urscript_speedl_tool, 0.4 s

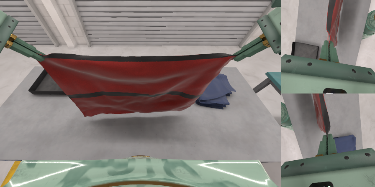R 317 218 305, -34 91 23, -1 -25 97, 3. L -327 218 305, 42 88 23, -4 27 -96, 2. Base. Head 0 54. Camera 1493, 0 81 58, 100 0 0

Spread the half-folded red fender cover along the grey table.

speedl(in_tool([0.000, 0.001, 0.001, 0.00, 0.00, 0.00]), a=5) # right
rq_move(255) # right
speedl(in_tool([0.001, 0.000, -0.001, 0.00, 0.00, 0.00]), a=5) # left
rq_move(254) # left
set_base([-0.016, 0.000, -0.001])
set_head([0.00, 0.00])
